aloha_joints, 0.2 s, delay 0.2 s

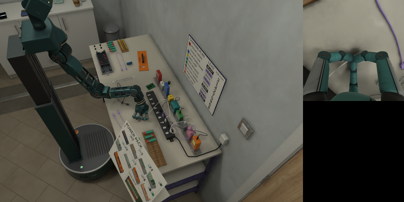R joints 27 23 82 -21 -76 -159, 465 -261 -2, -16 -3 -99, -61 79 8, 1, tips 0 -9 135, 6 4 131, -8 5 135. Torso joints 698. Base. Camera 221 -1145 1298, 22 60 -77, 94 -34 1
[0.480, 0.409, 1.434, -0.367, -1.321, -2.777, 0.01, 0.000, -0.009, 0.135, 0.006, 0.004, 0.131, -0.008, 0.005, 0.135, 0.698, 0.000, 0.000, 0.000]

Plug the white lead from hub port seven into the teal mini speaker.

[0.478, 0.408, 1.433, -0.365, -1.327, -2.777, 0.01, 0.000, 0.005, 0.124, -0.010, -0.006, 0.119, 0.011, -0.006, 0.117, 0.698, 0.000, 0.000, 0.000]
